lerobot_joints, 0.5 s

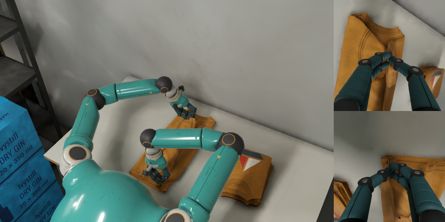R joints 132 31 -82 119 103 -87 15, 315 29 55, 2 -14 -99, -15 98 -14, 0, tips 0 -2 145, 12 9 147, -12 6 146. L joints 107 62 -64 88 -92 67 -22, 660 119 85, 34 -35 -87, 22 -87 44, 0, tips 0 7 146, 12 -5 148, -12 -5 146. Torso joints 352. Camera -362 -589 1327, 55 46 -70, 60 -80 -5
{"right_j1.pos": 132.1, "right_j2.pos": 31.3, "right_j3.pos": -82.4, "right_j4.pos": 118.8, "right_j5.pos": 103.4, "right_j6.pos": -87.1, "right_j7.pos": 15.5, "right_grip.pos": 0, "right_thumb_x.pos": 0.0, "right_thumb_y.pos": -2.2, "right_thumb_z.pos": 145.2, "right_index_x.pos": 11.5, "right_index_y.pos": 8.7, "right_index_z.pos": 146.9, "right_middle_x.pos": -11.5, "right_middle_y.pos": 6.3, "right_middle_z.pos": 146.5, "left_j1.pos": 106.6, "left_j2.pos": 61.7, "left_j3.pos": -63.7, "left_j4.pos": 87.5, "left_j5.pos": -91.6, "left_j6.pos": 66.8, "left_j7.pos": -22.2, "left_grip.pos": 0, "left_thumb_x.pos": 0.0, "left_thumb_y.pos": 6.9, "left_thumb_z.pos": 146.4, "left_index_x.pos": 11.5, "left_index_y.pos": -4.9, "left_index_z.pos": 148.3, "left_middle_x.pos": -11.5, "left_middle_y.pos": -4.6, "left_middle_z.pos": 145.7, "t1.pos": 352.2}

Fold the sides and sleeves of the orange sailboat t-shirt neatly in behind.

{"right_j1.pos": 132.2, "right_j2.pos": 28.6, "right_j3.pos": -83.5, "right_j4.pos": 117.0, "right_j5.pos": 102.6, "right_j6.pos": -87.6, "right_j7.pos": 15.4, "right_grip.pos": 0, "right_thumb_x.pos": 0.0, "right_thumb_y.pos": 27.2, "right_thumb_z.pos": 125.3, "right_index_x.pos": 11.5, "right_index_y.pos": -16.8, "right_index_z.pos": 134.1, "right_middle_x.pos": -11.5, "right_middle_y.pos": -16.5, "right_middle_z.pos": 134.1, "left_j1.pos": 102.0, "left_j2.pos": 64.3, "left_j3.pos": -62.1, "left_j4.pos": 87.5, "left_j5.pos": -88.4, "left_j6.pos": 63.6, "left_j7.pos": -25.1, "left_grip.pos": 0, "left_thumb_x.pos": 0.0, "left_thumb_y.pos": -25.3, "left_thumb_z.pos": 124.9, "left_index_x.pos": 11.5, "left_index_y.pos": 23.8, "left_index_z.pos": 131.6, "left_middle_x.pos": -11.5, "left_middle_y.pos": 16.6, "left_middle_z.pos": 133.4, "t1.pos": 352.1}
